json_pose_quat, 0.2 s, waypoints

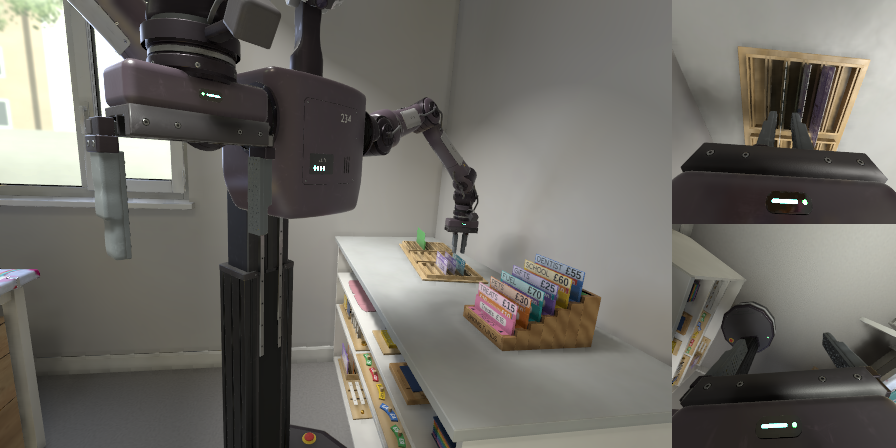R 318 -382 1134, 0 0 -100, 0 -100 0, 110. L 165 730 879, 0 0 -100, -78 -63 0, 20. Base. Camera 582 -519 1198, -63 76 -19, 76 64 4
{"right": {"position": [0.318, -0.382, 1.134], "rotation": [0.000, -1.000, 0.000, 0.001], "gripper": 0.110}, "left": {"position": [0.165, 0.730, 0.879], "rotation": [0.000, 0.902, -0.432, 0.000], "gripper": 0.020}, "base": [0.000, 0.000, 0.000]}

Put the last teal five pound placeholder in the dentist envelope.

{"right": {"position": [0.318, -0.382, 1.135]}, "left": {"position": [0.166, 0.731, 0.866], "rotation": [0.000, 0.902, -0.432, 0.001]}}
